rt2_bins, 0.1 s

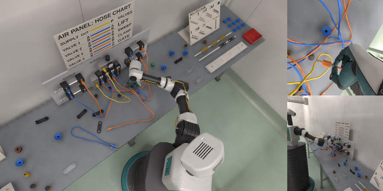R 387 -507 1028, 39 54 -74, -62 -44 -65, 0, tips 18 36 106, 19 51 108, 7 45 63, -10 43 56, -22 42 51. Base. Camera 276 141 2301, -1 -44 -90, -97 -22 11

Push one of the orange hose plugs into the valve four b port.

0 135 113 114 113 121 121 254 128 128 128 128 128 128 128 128 128 128 128 128 128 128 128 128 128 128
